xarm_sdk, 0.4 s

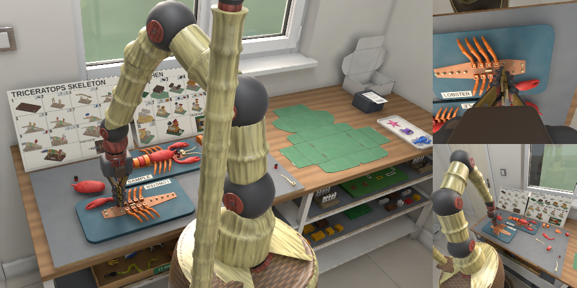R 491 74 67, 0 0 -100, 29 96 0, 0. Base. Camera -407 604 1000, 56 -61 -56, -69 -72 9
arm.set_servo_cartesian([490.9, 73.9, 66.7, -179.8, 0.0, 162.9])
arm.set_gripper_position(0)
base.move(0.0, 0.0, 0.0)

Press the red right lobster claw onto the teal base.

arm.set_servo_cartesian([493.6, 72.3, 54.7, -179.8, 0.0, 162.9])
base.move(0.2, 0.1, 0.0)
